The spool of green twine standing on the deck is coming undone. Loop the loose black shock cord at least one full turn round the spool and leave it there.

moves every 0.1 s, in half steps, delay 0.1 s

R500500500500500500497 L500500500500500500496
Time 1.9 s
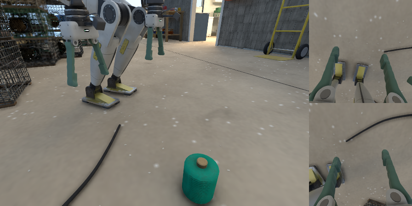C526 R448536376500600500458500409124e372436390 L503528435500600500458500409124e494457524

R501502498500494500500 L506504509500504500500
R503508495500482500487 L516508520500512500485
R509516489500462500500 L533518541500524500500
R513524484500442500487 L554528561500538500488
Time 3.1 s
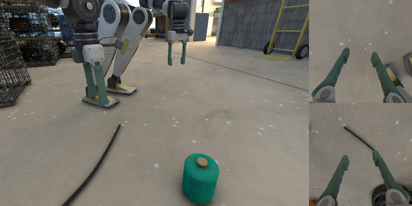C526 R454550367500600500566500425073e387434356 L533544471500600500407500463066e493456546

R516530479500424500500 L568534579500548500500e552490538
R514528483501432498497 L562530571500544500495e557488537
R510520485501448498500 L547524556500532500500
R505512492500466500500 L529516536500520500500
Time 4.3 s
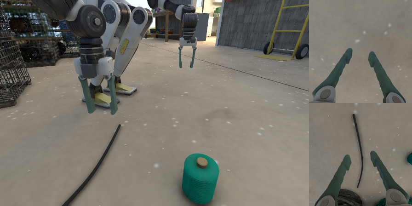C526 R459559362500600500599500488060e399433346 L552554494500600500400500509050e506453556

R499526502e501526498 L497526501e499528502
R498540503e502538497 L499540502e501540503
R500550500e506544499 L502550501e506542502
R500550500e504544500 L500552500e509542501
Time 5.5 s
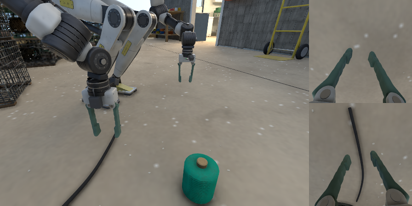C526 R459583362500600500599500488060e401454345 L552578494500600500400500509050e509474557

hold
R500500500
hold
hold
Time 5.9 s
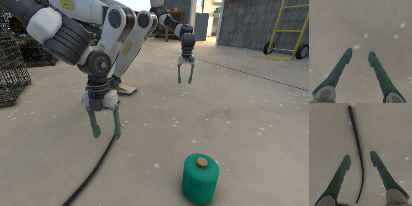C526 R459585362500600500599500488060e401456345 L552580494500600500400500509050e509476557

hold
hold
hold
hold
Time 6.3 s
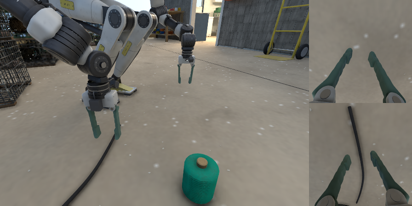C526 R459585362500600500599500488060e401456345 L552580494500600500400500509050e509476557

hold
hold
R497518501500500500491
R492534502500500500479
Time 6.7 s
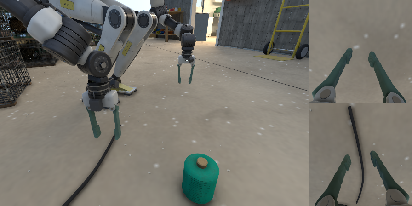C526 R459585362500600500599500488060e401456345 L552580494500600500400500509050e509476557

R493544503
R496546502500500500483
R500540500
R500530500
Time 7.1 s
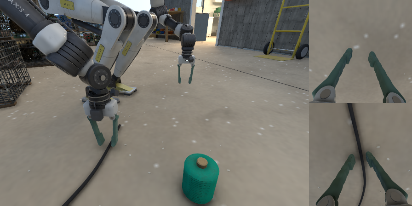C526 R457593362500600500599500488034e404460349 L552580494500600500400500509050e509476557

R498518499
R500510500
hold
R501504498500500500490
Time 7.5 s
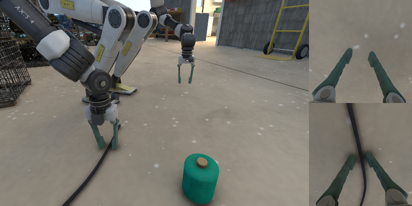C526 R457597362500600500599500488033e406462351 L552580494500600500400500509050e509476557

R501504498500500500490
R501504498500500500490
R500504500500500500471
hold
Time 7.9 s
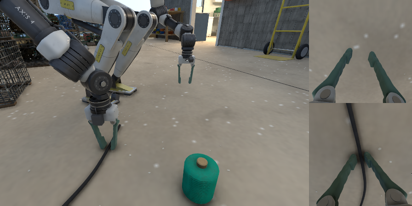C526 R457598362500600500599500488023e406462351 L552580494500600500400500509050e509476557

hold
hold
hold
hold
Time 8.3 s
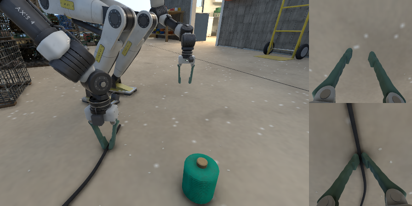C526 R457598362500600500599500488008e406462351 L552580494500600500400500509050e509476557

hold
hold
hold
hold
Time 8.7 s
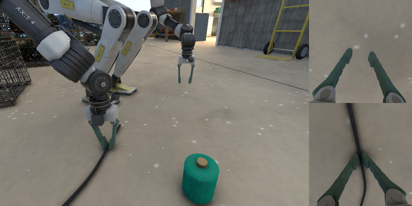C526 R457598362500600500599500488008e406462351 L552580494500600500400500509050e509476557

hold
hold
hold
hold
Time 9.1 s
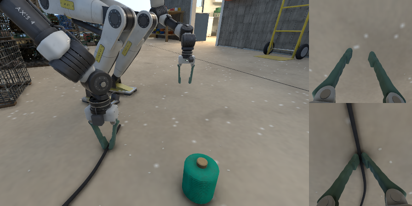C526 R457598362500600500599500488008e406462351 L552580494500600500400500509050e509476557

R504496505500502500500
R510490514500504500500
R524488532500510500500
R540488549500516500500
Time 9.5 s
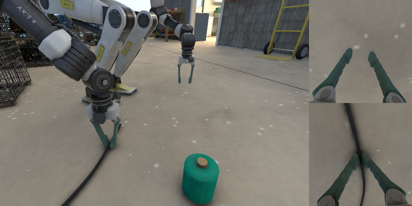C526 R459597364500600500599500485008e406462351 L552580494500600500400500509050e509476557

R552490567500520500500
R562492578500526500500
R567496584500528500500
R567498584500526500500
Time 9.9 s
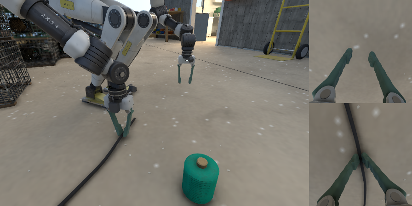C526 R471595379500600500595500469008e409467359 L552580494500600500400500509050e509476557

R566498586500524500500
R565498584500522500500
R565500584500518500500
R567500584500514500500
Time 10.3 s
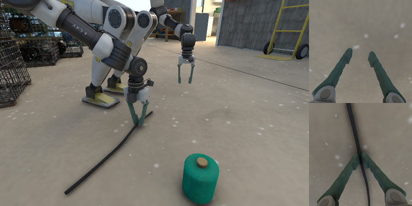C526 R483594395500600501589500454008e417475372 L552580494500600500400500509050e509476557

R565500584500510500500
R563500586498508499500
R563500586500508500500
R566500586500508500500
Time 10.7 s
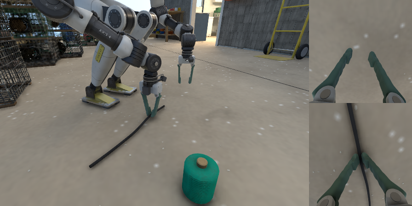C526 R499595416500600500584500446008e430479384 L552580494500600500400500509050e509476557

R565502584500508500500
R560504584500506500500
R549508567500504500500
R536510547501504498500
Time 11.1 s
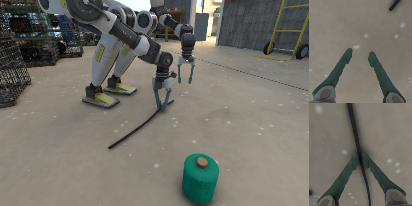C526 R512595434500600500581500442008e445480397 L552580494500600500400500509050e509476557

R520510527501504498500
R511506516500502500528
R506504506
hold
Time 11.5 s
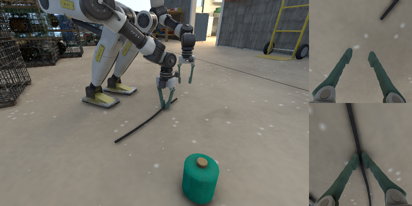C526 R516597439500600500580500440008e453479404 L552580494500600500400500509050e509476557

hold
hold
hold
hold
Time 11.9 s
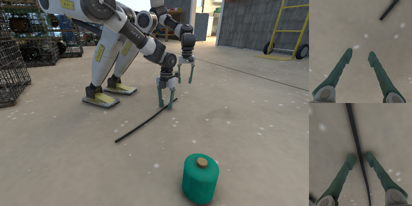C526 R516597439500600500580500440036e454479404 L552580494500600500400500509050e509476557

hold
R500482500
R497462498500496500500
R488452482500478500500
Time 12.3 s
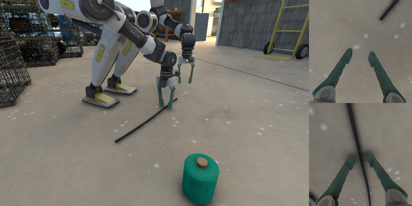C526 R516595439500600500580500441036e453479404 L552580494500600500400500509050e509476557

R475452465500456500503
R461464446500432500500
R451478433500414500504
R444490424500404500500
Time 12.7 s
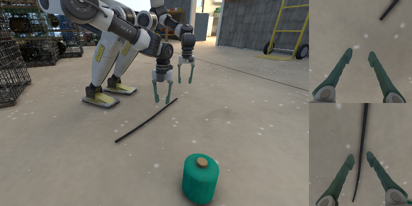C526 R511586433500600500594500467038e444480392 L552580494500600500400500509050e509476557

R444494424500402500500
R444496424501404503500
R444498424501404503503 L499500497
R444500424502404501500 L493502488500504500500
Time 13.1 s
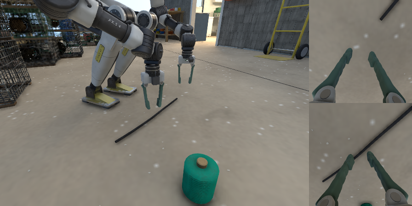C526 R498584415501600500589500545042e439476371 L552580494500600500400500509050e509476557

R443502425502404501500 L483504475500510500500
R445502426499404502500 L469508452500518500500
R445502426499404502504 L456510431500526500500
R446502425502404501500 L449512420500530500500
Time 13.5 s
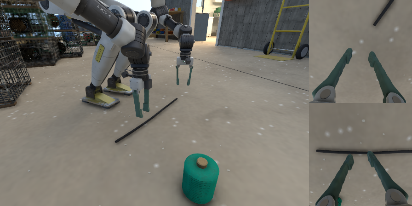C526 R486584399501600499537500593046e440468350 L547581486500600500402500519050e510476555

R445502426502404501500 L446512418500532500500
R445504426500404500500 L447512416500534500500
R447504428500406500500 L448512419500532500500
R451504433500414500500 L452510424498528499500
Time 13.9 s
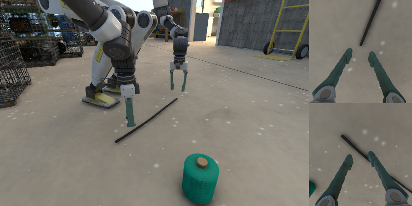C526 R474585383501600500467500594047e442457335 L536584468500600500409500542050e515478544

R458504444499426502503 L457508434498524499500
R468502461499448502500 L470506454500518500500
R483502475502468501500 L482504472499512502500
R493502488502484501500 L491502487
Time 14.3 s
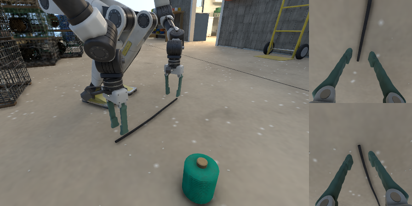C526 R466585372500600500427500569050e442449327 L528586456501600500417500556050e517479533

hold
L500500500500500500500
R500500500
L500500500
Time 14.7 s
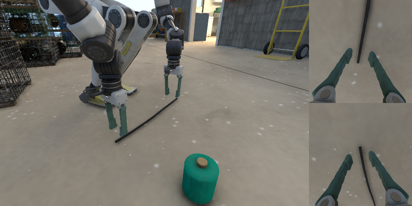C526 R466586371500600500424500565050e442448326 L527586455500600500418500557050e517479531

hold
hold
hold
R498512499500500500496 L504512505500500500496
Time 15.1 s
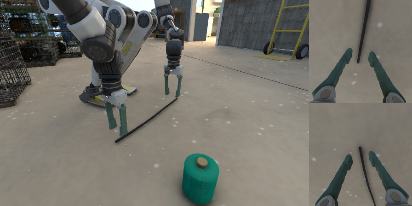C526 R466586371500600500424500566050e442449326 L527586455500600500418500557050e517479531

R497524498500500500487 L507526507500498500487
R495536497 L509538508
R498542496498502499489 L508542505500498500482
R499540497 L505538503
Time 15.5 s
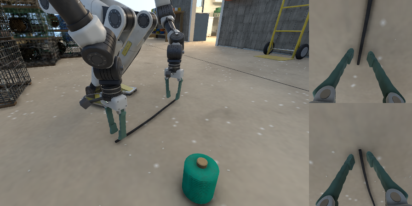C526 R465590371500600501424499565037e443451328 L528591456500600500417500556041e518478530

R497530501500500500500 L502530501
R500518500 L499520502
R500512500 L501510498
L501504498
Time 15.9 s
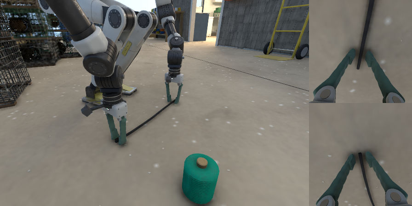C526 R465597371500600500425500566032e444455333 L529597457500600500417500556031e519478525

R498504499500500500497
R498504499500500500490 L502502501500500500490
R498504499500500500490 L502502501500500500490
R498504499500500500490 L500502500500500500490
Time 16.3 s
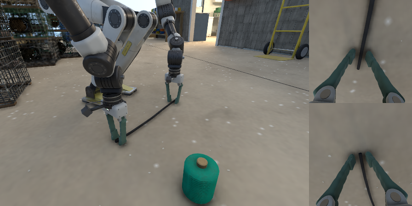C526 R465598370500600500425500566027e444455333 L529598457500600500417500556026e519478525

R499502502500500500490 L498502499500500500478
R499502502500500500490
R500502500500500500481
L500500500
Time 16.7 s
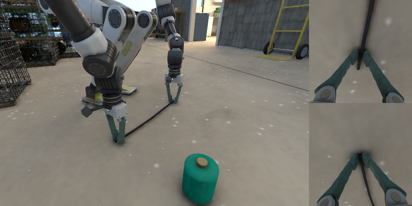C526 R465598370500600500425500566010e444455333 L529598456500600500417500556009e519478525

hold
hold
hold
hold
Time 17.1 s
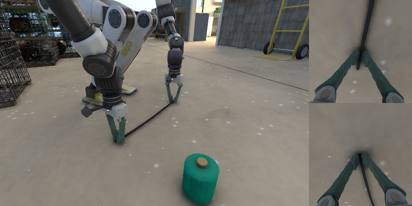C526 R465598370500600500425500566008e444455333 L529598456500600500417500556007e519478525

hold
hold
hold
hold
